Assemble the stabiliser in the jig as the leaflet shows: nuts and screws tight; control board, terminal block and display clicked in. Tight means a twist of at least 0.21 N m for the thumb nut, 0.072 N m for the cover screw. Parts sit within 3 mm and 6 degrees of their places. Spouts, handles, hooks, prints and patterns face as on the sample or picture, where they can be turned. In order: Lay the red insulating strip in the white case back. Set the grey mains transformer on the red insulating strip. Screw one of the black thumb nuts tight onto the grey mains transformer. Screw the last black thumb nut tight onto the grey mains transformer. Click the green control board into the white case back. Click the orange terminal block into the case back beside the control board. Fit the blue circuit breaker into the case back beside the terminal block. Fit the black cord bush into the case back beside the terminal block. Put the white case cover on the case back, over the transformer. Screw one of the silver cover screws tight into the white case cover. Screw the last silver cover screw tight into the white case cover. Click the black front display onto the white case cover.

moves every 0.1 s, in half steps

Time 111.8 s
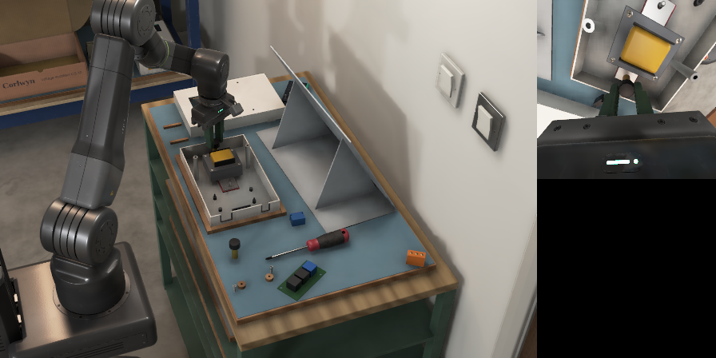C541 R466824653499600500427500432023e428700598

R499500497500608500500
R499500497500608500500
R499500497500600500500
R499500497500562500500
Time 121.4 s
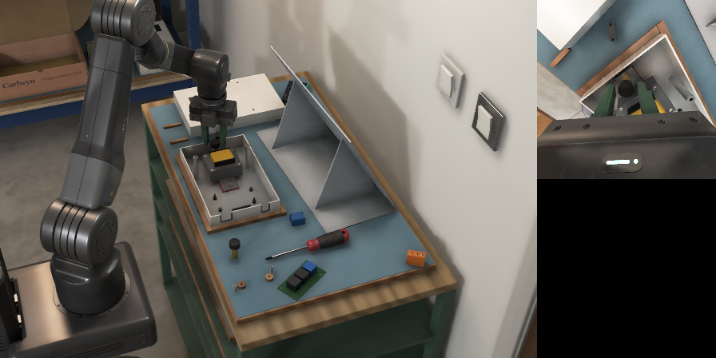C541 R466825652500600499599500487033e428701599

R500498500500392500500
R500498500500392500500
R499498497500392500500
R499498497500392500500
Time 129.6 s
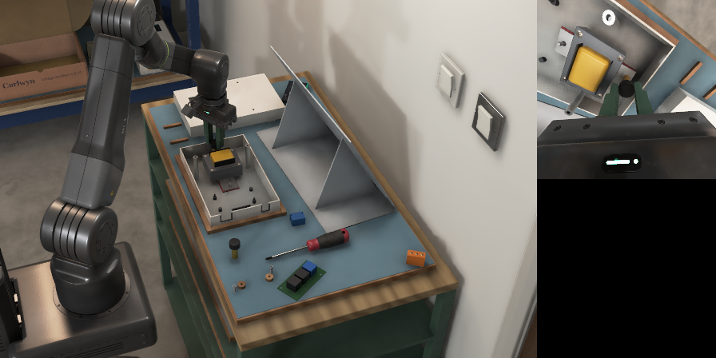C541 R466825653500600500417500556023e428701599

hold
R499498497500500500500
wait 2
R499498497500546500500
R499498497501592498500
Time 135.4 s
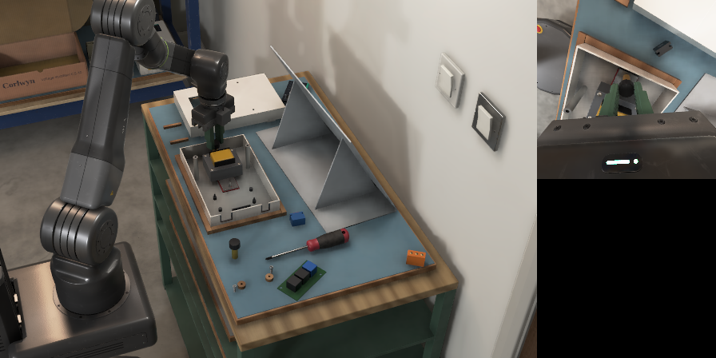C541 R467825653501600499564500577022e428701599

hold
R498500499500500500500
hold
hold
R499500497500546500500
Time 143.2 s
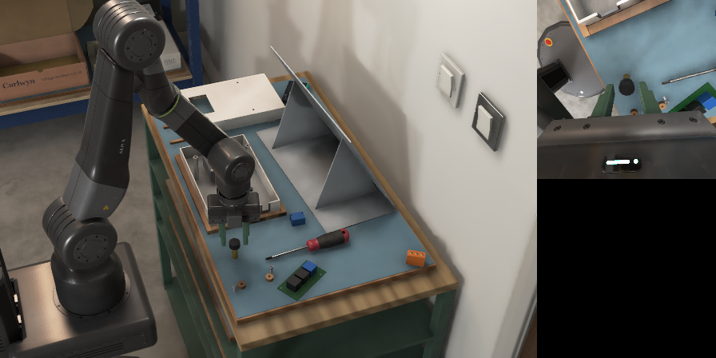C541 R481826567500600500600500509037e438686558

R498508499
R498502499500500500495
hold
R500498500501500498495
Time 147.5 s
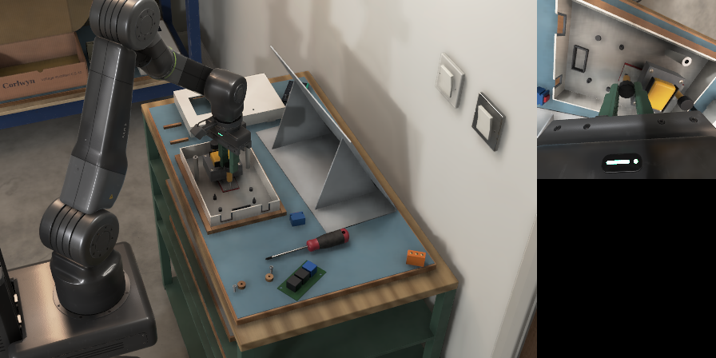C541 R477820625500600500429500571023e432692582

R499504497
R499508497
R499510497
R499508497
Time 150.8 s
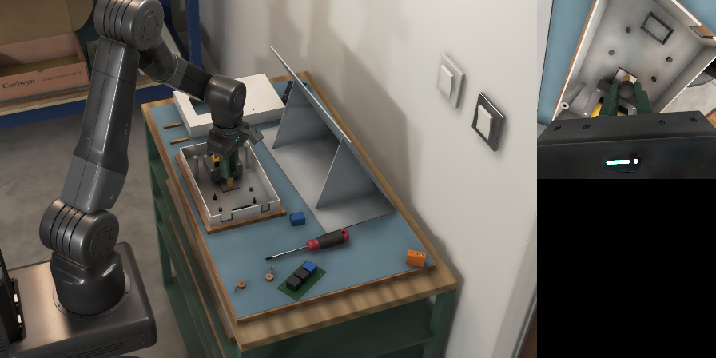C541 R477825624500600500437500423023e434694585

R499502497500608500500
R499502497500610500500
R498502499500610500500
R498502499500610500500
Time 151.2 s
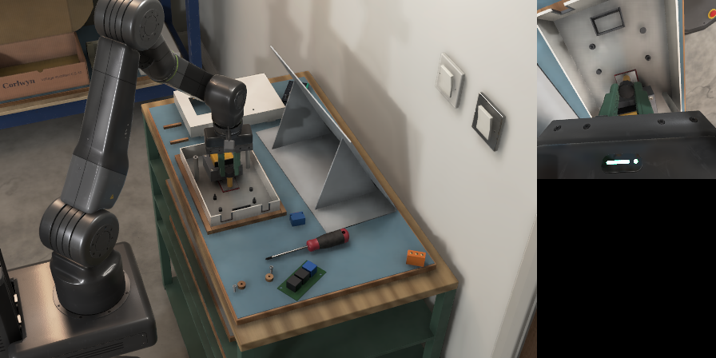C541 R477825624500600500401500485023e434694585

R498502499500602500500
R499502497500562500500
R499502497500522500500
hold
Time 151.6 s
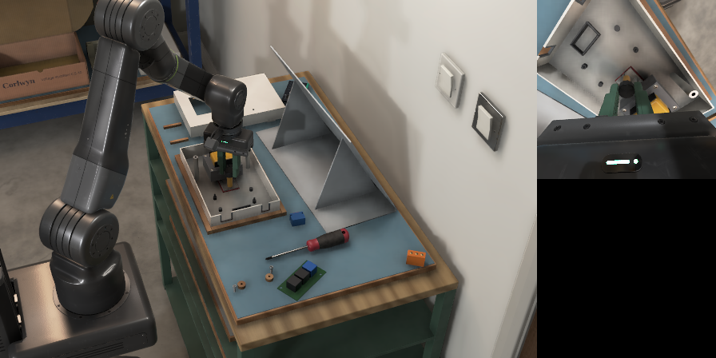C541 R477825624500600500406500533023e434694585

hold
R498502499500500500511
hold
hold
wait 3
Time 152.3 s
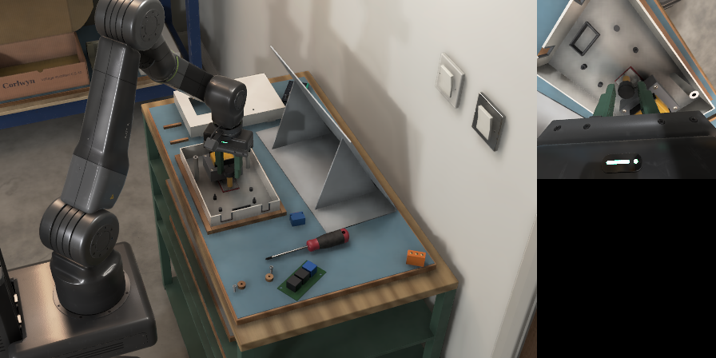C541 R476825624500600499406500533034e434694585

R499498497500492500500
R499498497500454500500
R501498498502412501500
R501496498502394501500
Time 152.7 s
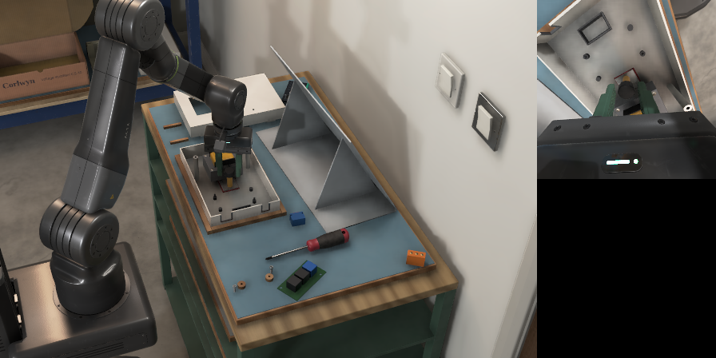C541 R477825624500600500400500498034e434694585

R499496497500392500500
R498498499500392500500
R498498499500392500500
R499498497500392500500
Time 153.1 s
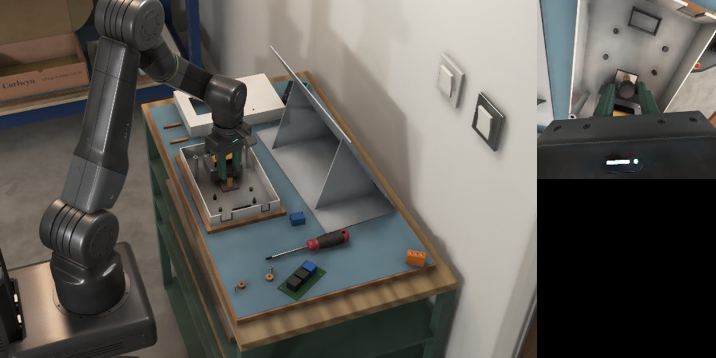C541 R477825624500600499434500425034e434694585

R499498497500392500500
R498498499502392501500
R498498499502392501500
R499498497500392500500
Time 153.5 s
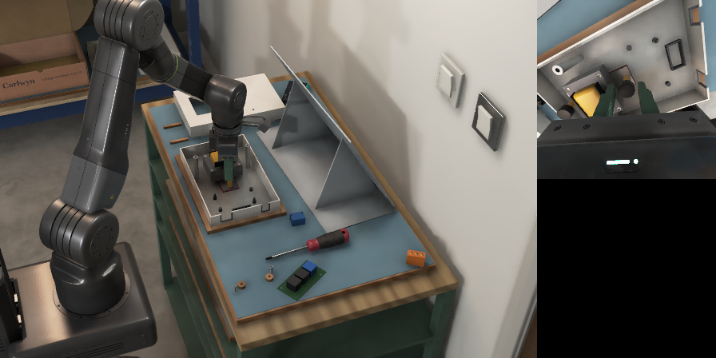C541 R477825624500600500511500401034e434694585

R499498497500392500500
R498498499500390500500
R501498498500390500500
R501500498500392500500
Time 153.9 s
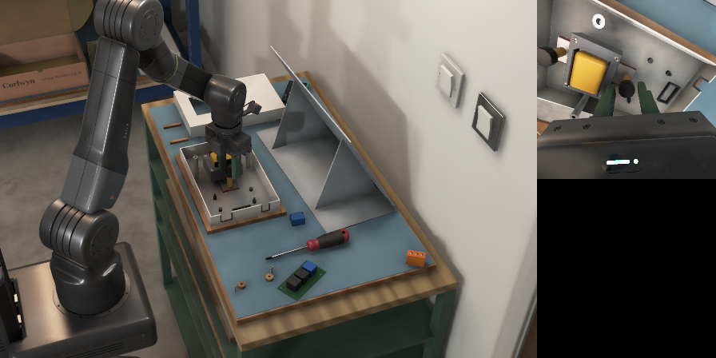C541 R477824624500600500582500442034e434694585

R499500497500392500500
R498498499500392500500
R498498499500392500500
R499498497500392500500
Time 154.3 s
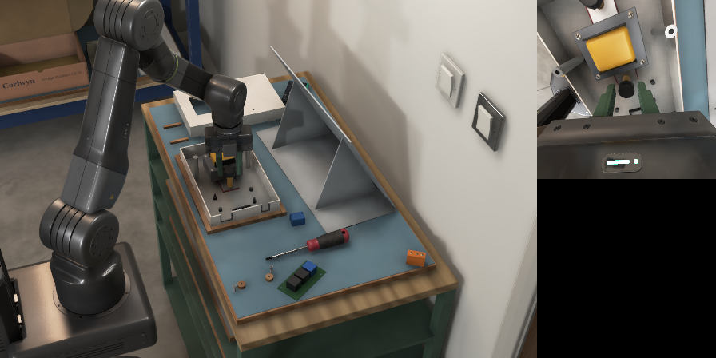C541 R477825625500600500598500521034e434694585

R499500497500392500500
R499498497500392500500
R498498499500392500500
R498498499502392501500
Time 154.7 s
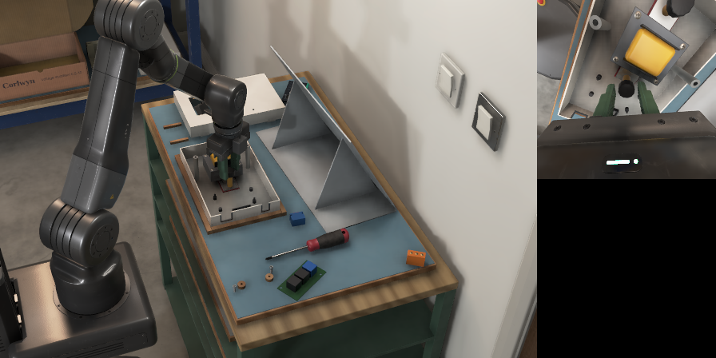C541 R477824624500600500550500586034e434694585

R499500497502390501500
R499500497500390500500
R499498497500392500466
R498498499500392500500
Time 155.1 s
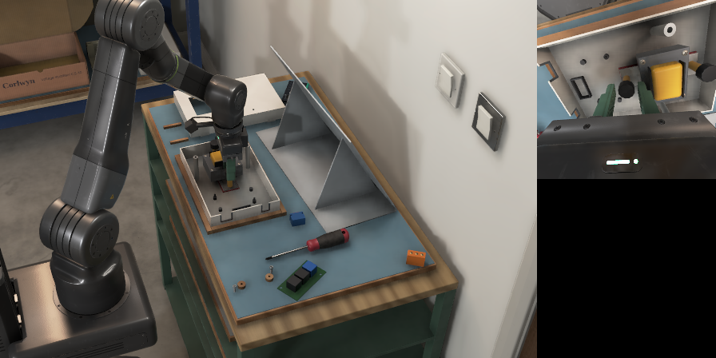C541 R477825624500600500469500595034e434694585

R499498497500400500500
R499498497500438500500
hold
hold
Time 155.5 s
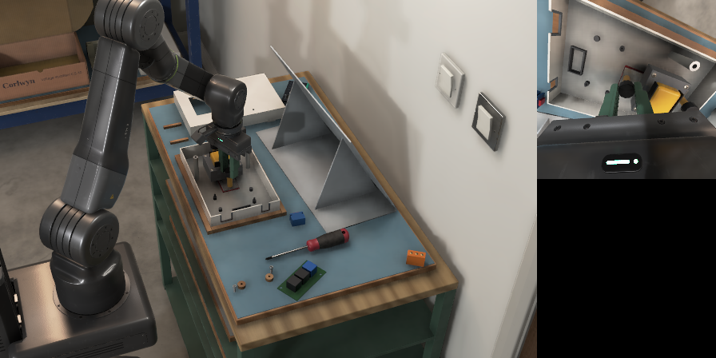C541 R477825624500600499428500570023e434694585

R498498499502500501500
hold
hold
R498498499500546500500
R498498499500592500500
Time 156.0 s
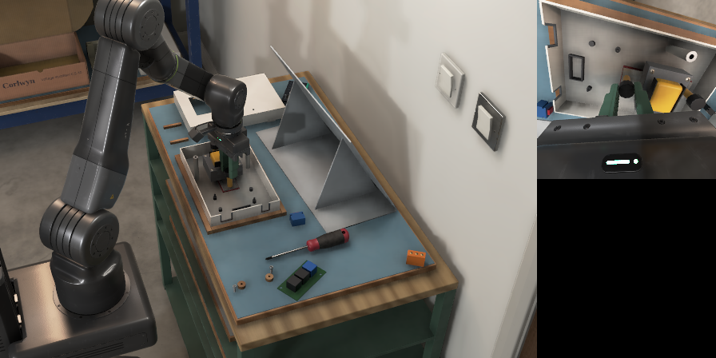C541 R477825624500600499447500585023e434694585

R499498497501608498500
R499498497501608498500
R499498497500608500500
R499498497500608500500
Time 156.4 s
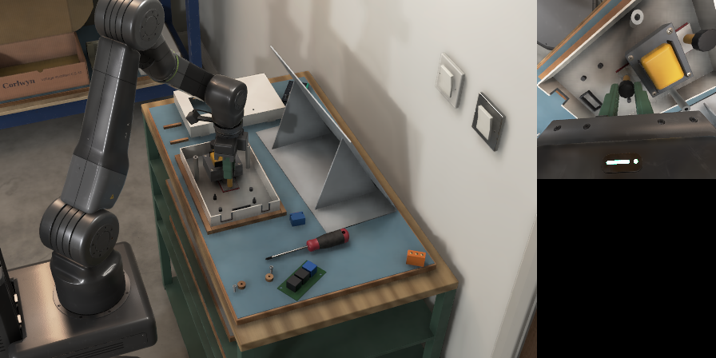C541 R477825624499600500528500596023e434694585

R499498497501608498500
R499498497500608500500
R499498497500610500500
R499498497498610499500
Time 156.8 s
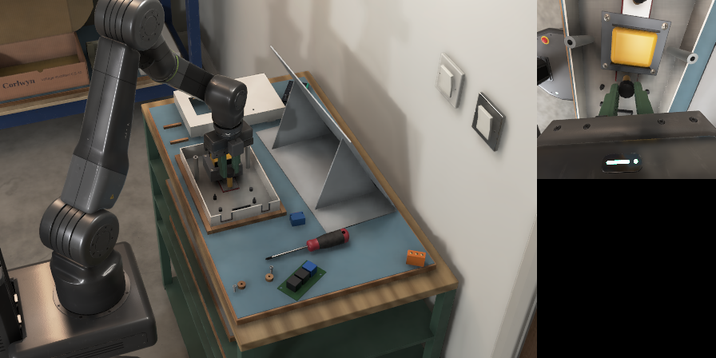C541 R477825624500600500590500544023e434694585

R499498497498608499500
R499498497500608500500
R499498497500608500500
R499498497498608499500
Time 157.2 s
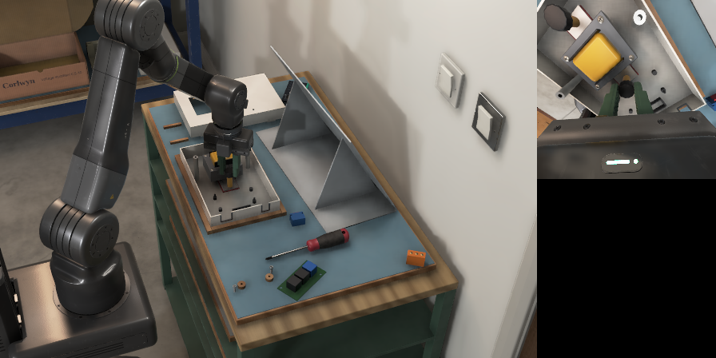C541 R477825624500600501596500473023e434694585

R499498497498608499500
R499498497498608499500
R499498497498608499500
R499498497498610499500
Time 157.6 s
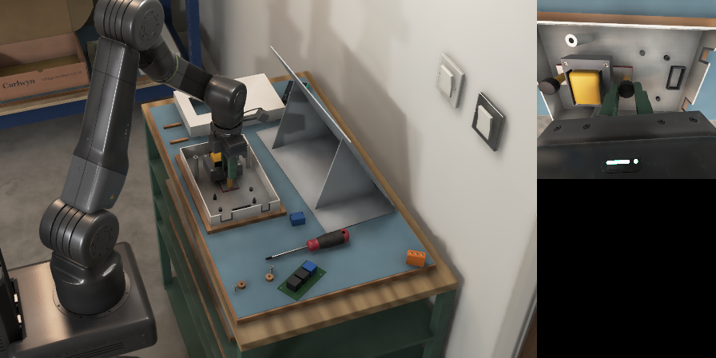C541 R477825624500600500545500411023e434694585

R499498497498610499500
R499498497500608500500
R499498497500608500500
R498498499499608502500
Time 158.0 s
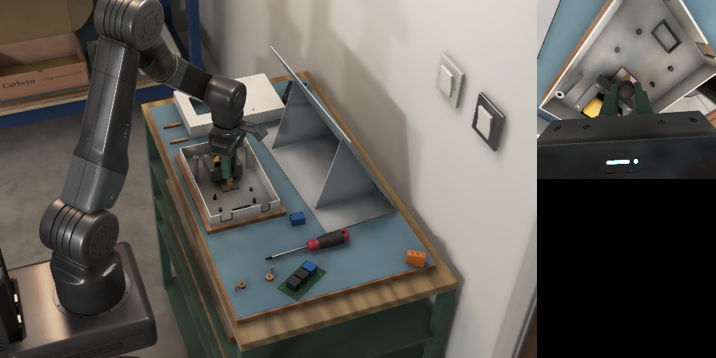C541 R477825624500600500454500411023e434694585

R498498499499608502500
R498498499500608500500
R498498499500610500500
R498498499499610502500
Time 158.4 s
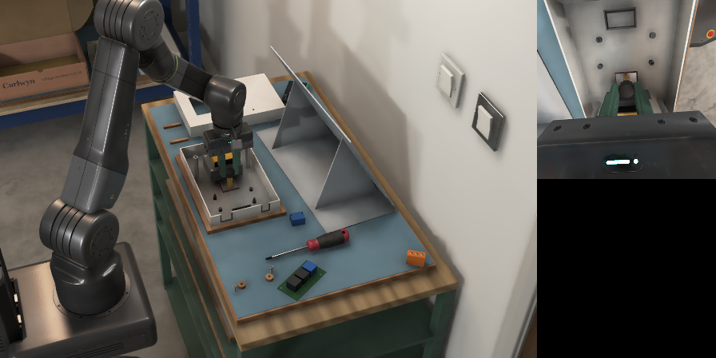C541 R477825624500600500403500475023e434694585

R498498499500608500500
R498498499500600500511
R498498499500562500500
R498498499500522500500
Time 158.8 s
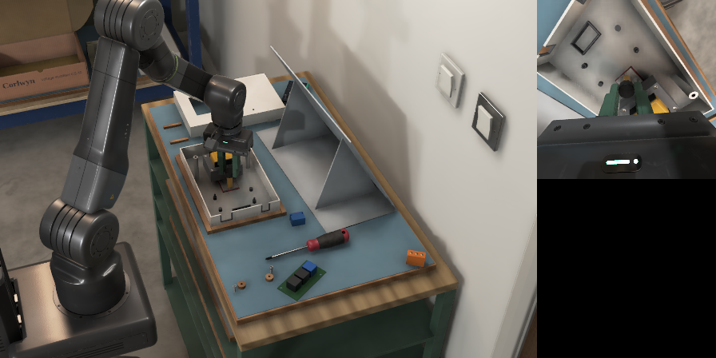C541 R477825624500600500405500533029e434694585

hold
R499498497500492500500
R499500497500452500500
R499500497500412500500
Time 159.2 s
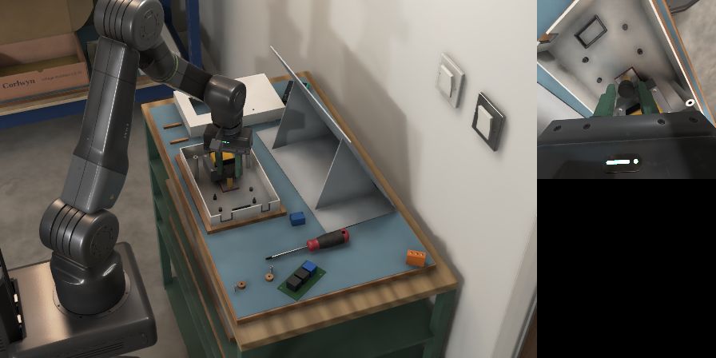C541 R477825624500600500402500518034e434694585

R499498497500394500500
R499498497500392500500
R499498497499392502500
R500500500499392502500
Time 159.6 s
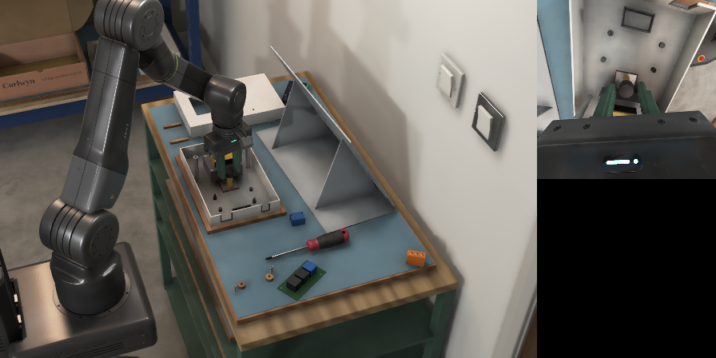C541 R476825624500600499420500440034e434694585

R500500500502392501500
R499498497502392501500
R499498497500392500500
R499498497500390500500
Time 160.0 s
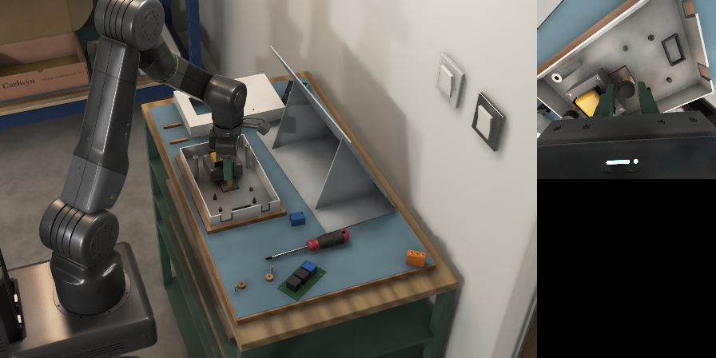C541 R477825624500600500501500400034e434694585

R498498499500390500500
R498498499500392500500
R499500497500392500500
R499500497500392500500
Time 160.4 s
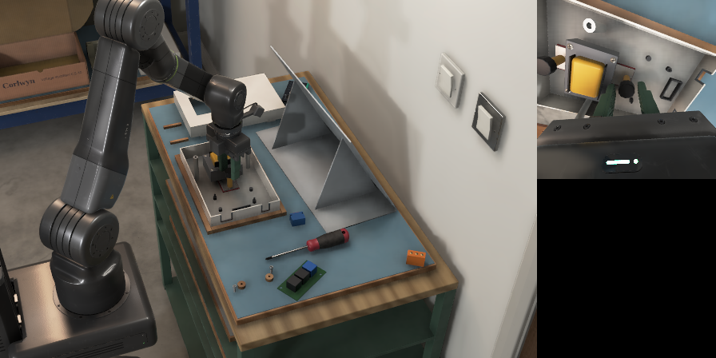C541 R477825624500600500575500434034e434694585

R499498497500392500500
R498498499500392500500
R498498499500392500500
R499498497500392500500
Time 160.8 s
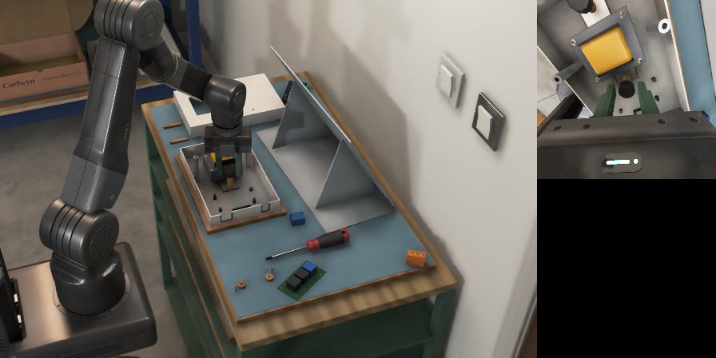C541 R476825624500600500599500511034e434694585

R499498497500392500500
R499500497500392500500
R500500500500390500500
R500498500500390500500
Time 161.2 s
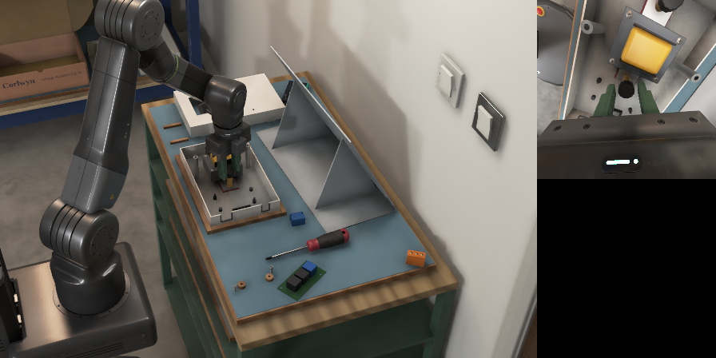C541 R477825625500600500558500581034e434694585

R499498497502392501500
R499498497502392501500
R499498497500392500500
R498498499500392500466
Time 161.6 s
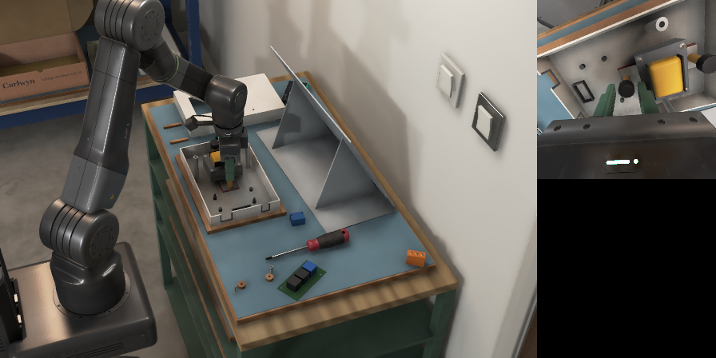C541 R477825624500600500479500598034e434694585

R498498499500392500500
R499500497500400500500
R499500497500438500500
R499498497500478500500
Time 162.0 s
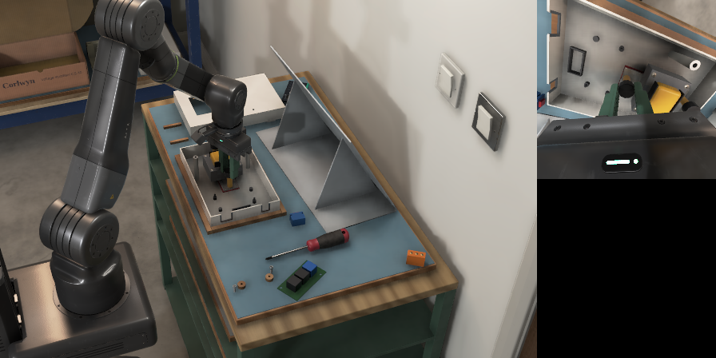C541 R477825624500600499428500570023e434694585

hold
hold
hold
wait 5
R498498496500546500500
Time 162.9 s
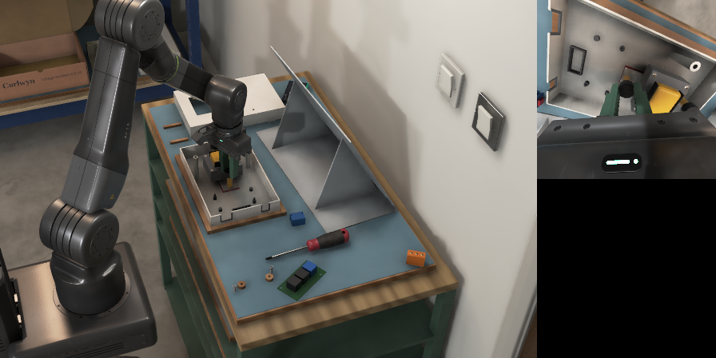C541 R477825624500600499428500570020e434694585

R499498497501594498500
R499498497501608498500
R499498497500608500500
R499498497500608500500
